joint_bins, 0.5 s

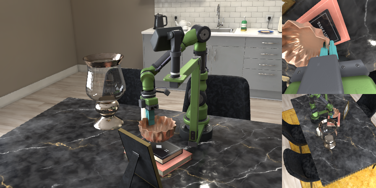R joints -13 -5 30 132 -5 61 -26, 175 207 922, -8 9 -99, 70 -70 -12, 7. Camera -237 1309 1502, 36 -87 -35, -93 -37 -3

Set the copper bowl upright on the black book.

126 147 131 139 130 94 144 1
